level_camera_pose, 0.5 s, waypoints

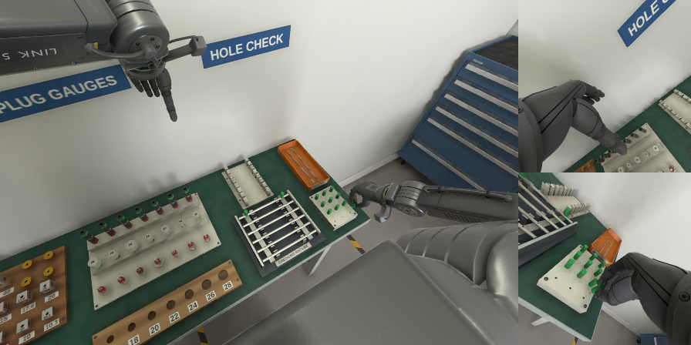R 315 649 385, -3 100 6, -48 -7 87, 6, tips 12 29 105, 18 48 106, 3 47 105, -8 34 55, -18 33 50. L -189 279 401, 0 100 0, 48 0 -88, 81, tips 13 10 103, 18 -89 104, 3 -90 105, -11 -90 102, -24 -88 86. Base. Head -29 52. Camera 1556, 0 79 62, 100 0 0
R579662346497600506452493587006t500500500i500500500m500500500r500500500l500500500 L453570350500600500548500412081t500500500i500500500m500500500r500500500l500500500 B500500500 E500500

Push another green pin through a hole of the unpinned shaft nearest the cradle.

R557655349496600506451493587000t502508498i499493498
